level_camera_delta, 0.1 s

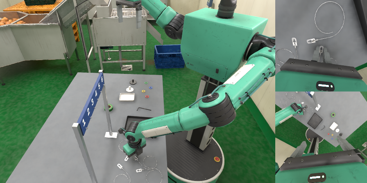R -41 243 817, 0 100 0, -69 0 72, 110. L -24 852 526, 0 100 1, 79 0 62, 13. Camera 864, -1 62 79, 100 1 0

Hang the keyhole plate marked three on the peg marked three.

R500500501500500500500 L500498510502500502487
